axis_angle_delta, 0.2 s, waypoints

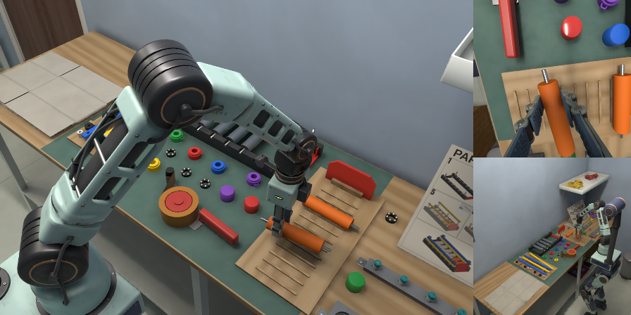R 462 -202 94, 0 0 -100, 99 14 0, 34. Base. Camera -99 -469 924, 57 42 -70, 61 -79 2

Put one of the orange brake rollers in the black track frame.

position: 2.1 1.9 2.8; rotation: 0.00 0.00 1.00 9.0; gripper: 0.0
